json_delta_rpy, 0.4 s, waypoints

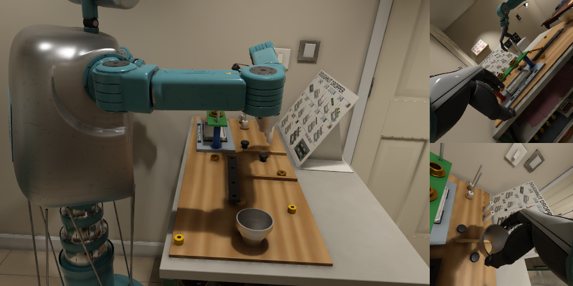R 584 -130 184, 0 -1 -100, 91 41 0, 76, tips 15 2 124, 21 93 126, 3 93 125. L 389 282 142, 30 -30 -91, -64 64 -42, 54, tips 15 -12 125, 21 -81 126, 4 -82 125. Base. Camera -124 -943 532, 49 77 -41, 86 -51 7

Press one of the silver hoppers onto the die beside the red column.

{"right": {"position": {"x": -12.3, "y": 144.3, "z": 26.8}, "rotation": {"roll": 0.4, "pitch": -0.1, "yaw": 2.8}, "grip": 0.64, "thumb": {"thumb_x": 1.3, "thumb_y": 28.6, "thumb_z": -1.2}, "index": {"index_x": -0.7, "index_y": -18.3, "index_z": 0.9}, "middle": {"middle_x": 0.4, "middle_y": -9.3, "middle_z": -0.8}}, "left": {"position": {"x": 0.0, "y": 0.3, "z": 0.2}, "thumb": {"thumb_x": 0.3, "thumb_y": 0.0, "thumb_z": 0.0}, "index": {"index_x": 0.0, "index_y": -0.2, "index_z": 0.0}, "middle": {"middle_x": 0.0, "middle_y": -0.1, "middle_z": 0.0}}, "base": {"forward": -0.1, "left": -0.1, "turn_left": 0.0}}
